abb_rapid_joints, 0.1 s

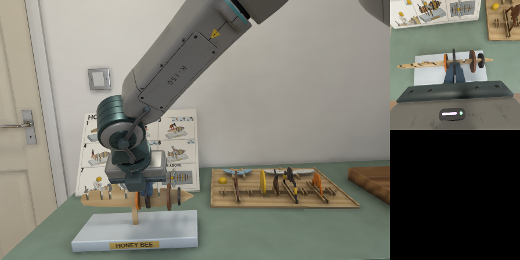R joints -22 41 34 99 100 -47 105, 562 380 124, 61 0 -79, -1 -100 0, 4. Torso joints 487. Base. Camera 45 264 355, 98 0 -18, -1 -100 -4
MoveAbsJ [-22.1,40.7,33.7,99.2,99.5,-46.9,105.0], vmax, fine, tool0;
g_MoveTo 3.8;
Set_torso [486.5];
Set_base [0.0,0.0,0.0];

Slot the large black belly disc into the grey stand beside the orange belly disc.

MoveAbsJ [-22.7,41.9,33.0,99.1,98.5,-46.8,106.0], vmax, fine, tool0;
g_MoveTo 18.8;
Set_base [0.1,0.0,0.0];
